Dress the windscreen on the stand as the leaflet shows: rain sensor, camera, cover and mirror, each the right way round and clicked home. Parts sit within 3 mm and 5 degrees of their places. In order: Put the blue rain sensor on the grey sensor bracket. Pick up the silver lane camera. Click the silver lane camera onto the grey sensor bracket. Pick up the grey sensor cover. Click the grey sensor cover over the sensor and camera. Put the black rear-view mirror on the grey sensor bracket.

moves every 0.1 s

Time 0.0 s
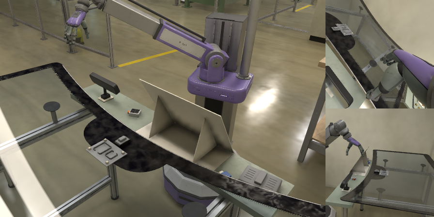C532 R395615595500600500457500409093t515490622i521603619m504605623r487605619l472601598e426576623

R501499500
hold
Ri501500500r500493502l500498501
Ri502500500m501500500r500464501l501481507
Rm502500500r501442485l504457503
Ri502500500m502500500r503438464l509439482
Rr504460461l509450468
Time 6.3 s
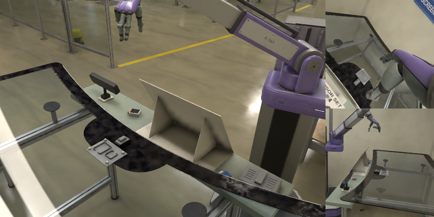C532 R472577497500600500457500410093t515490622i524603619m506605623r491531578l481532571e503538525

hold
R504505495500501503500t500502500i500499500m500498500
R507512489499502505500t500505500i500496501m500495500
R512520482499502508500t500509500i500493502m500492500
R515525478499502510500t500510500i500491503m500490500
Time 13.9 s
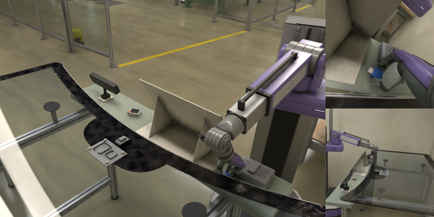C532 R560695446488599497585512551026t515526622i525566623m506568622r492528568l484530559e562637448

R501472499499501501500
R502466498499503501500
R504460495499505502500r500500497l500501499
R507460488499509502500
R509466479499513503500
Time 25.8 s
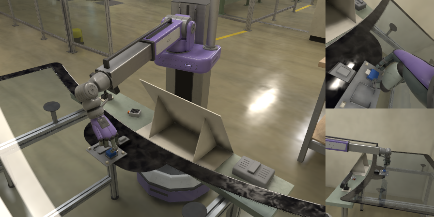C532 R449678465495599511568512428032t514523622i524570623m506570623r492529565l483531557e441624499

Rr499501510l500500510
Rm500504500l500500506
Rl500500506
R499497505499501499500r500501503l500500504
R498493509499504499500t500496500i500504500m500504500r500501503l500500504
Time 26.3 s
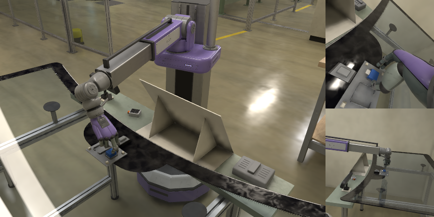C532 R449678466495599511568511427045t515517622i524577623m506578623r492530576l482531567e441623500

R495490517498508499500t500493500i500507500m500507500l500501502
R493490524497513499500t500490500i500510500m500510500l500501502
R490493533497517499500t500489500i500511499m500511500l500501502
R487496540497521499500t500488500i500511498m500511500l500501502
R484500546497524500500t500488500i500511498m500511500
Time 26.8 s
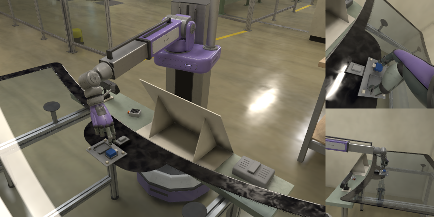C532 R444675480499600507546506411075t515503622i524592622m506593623r491531578l482532570e441621518

R482503551497526500500t500489500i500509498m500510500
R481505553498527500500i500506498
R481506554498528500500
R482506551498527501500
R484505547498525502500
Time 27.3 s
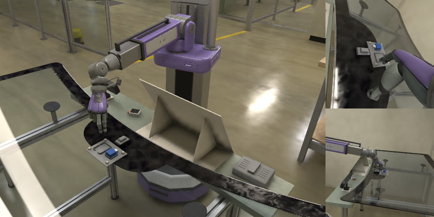C532 R435678504502600502502502400092t515494622i524600620m506601623r491531578l482532570e445624548

R485504542499522502500
R487503536499519501500
R490503529499515501500
R492502522500511501500
R495501514500507501500
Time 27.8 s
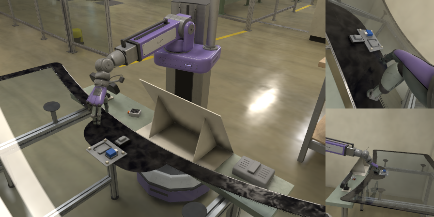C532 R430679519501600500475500403092t515494622i524600620m506601623r491531578l482532570e449626565

hold
R500500502
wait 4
R500500500
hold
hold
hold
B497501500
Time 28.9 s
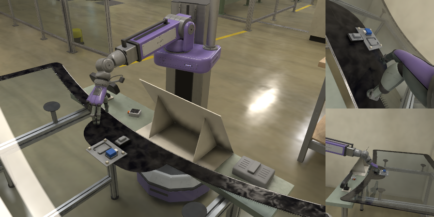C532 R430680520500600500473500404092t515494622i524600620m506601623r491531578l482532570e450626566

B487504500
B473508500
B460513500
R502498502 B450516501
B443518501
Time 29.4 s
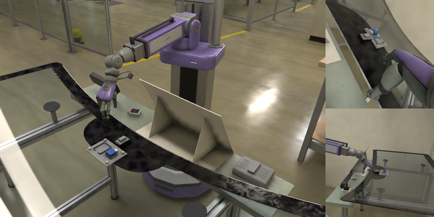C532 R441680532500600500473500404092t515494622i524600620m506601623r491531578l482532570e461626579

B440519500
B442519500
B446517501
B454515501
B468511500
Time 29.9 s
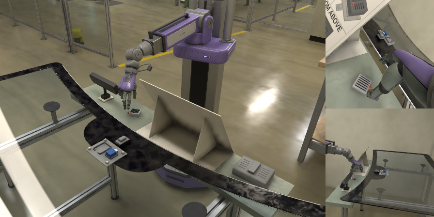C532 R461679554500600500473500404092t515494622i524600620m506601623r491531578l482532570e481626600

B482506500
hold
hold
hold
hold
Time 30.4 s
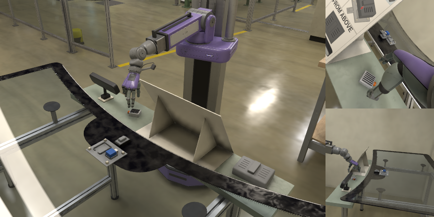C532 R464680557500600500473500404092t515494622i524600620m506601623r491531578l482532570e484626603

hold
R500506501t500503500i500497501m500497500
R499513501t500506500i500494502m500493500
R499522501t500510500i500491502m500490500
R498527501t500511500i500489502m500489500
